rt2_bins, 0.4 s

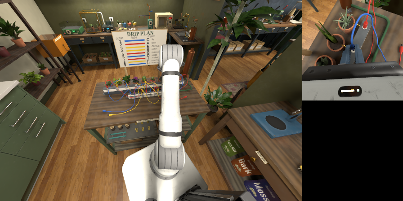R 634 -428 125, 14 -62 -77, -98 -22 0, 11. Base. Head -26 49. Camera -7 115 719, 59 -29 -75, -45 -90 0

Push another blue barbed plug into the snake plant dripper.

0 128 128 111 128 128 128 255 128 128 128 128 128
